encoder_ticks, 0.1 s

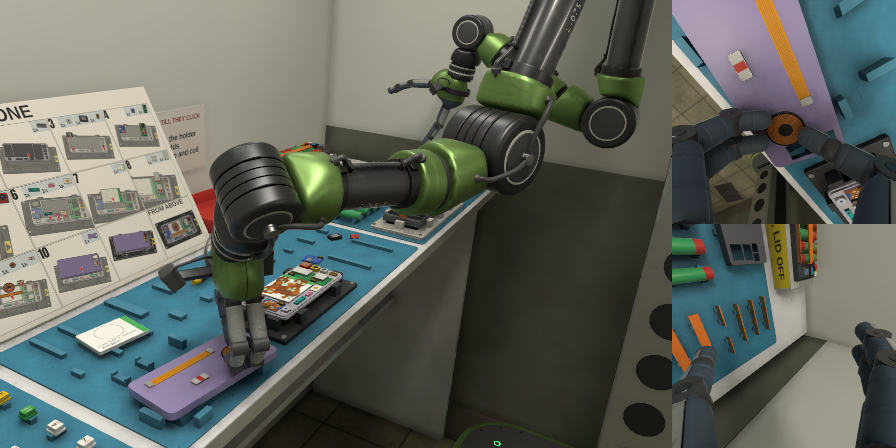R joints 0 -8 130 0 -112 0, 502 -219 178, 76 0 -64, 64 0 76, 126, tips 0 -75 146, 12 74 147, -12 74 147. L joints 67 17 78 40 -102 83, 328 634 24, 0 0 -100, 81 -58 0, 23, tips 0 20 129, 12 -19 131, -12 -20 131. Torso joints 685. Base. Camera -71 1110 425, 47 -81 -35, -86 -52 6
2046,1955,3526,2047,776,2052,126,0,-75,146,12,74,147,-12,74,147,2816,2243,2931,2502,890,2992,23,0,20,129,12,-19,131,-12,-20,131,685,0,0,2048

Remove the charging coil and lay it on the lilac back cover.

2045,1956,3526,2047,776,2052,126,0,-76,146,12,74,147,-12,74,147,2815,2242,2932,2502,890,2992,8,0,15,127,12,-15,130,-12,-16,129,685,0,0,2048
